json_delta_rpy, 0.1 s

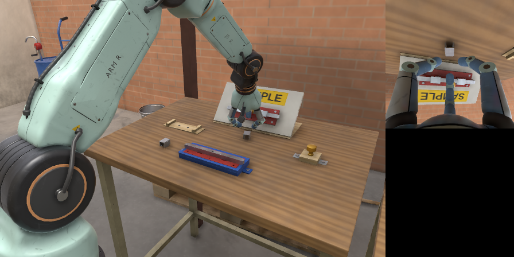R 619 -103 65, 45 9 -89, 29 93 24, 38, tips 0 -27 146, 23 14 146, -23 13 146. Base. Camera -238 -373 456, 79 44 -42, 47 -88 -5

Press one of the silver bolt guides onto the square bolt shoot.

{"arm": {"position": {"x": 1.3, "y": -0.2, "z": -11.7}, "grip": 0.22, "thumb": {"thumb_x": 0.0, "thumb_y": 0.6, "thumb_z": -1.2}, "index": {"index_x": -1.7, "index_y": -0.5, "index_z": -1.3}, "middle": {"middle_x": 2.2, "middle_y": -1.6, "middle_z": -1.4}}}
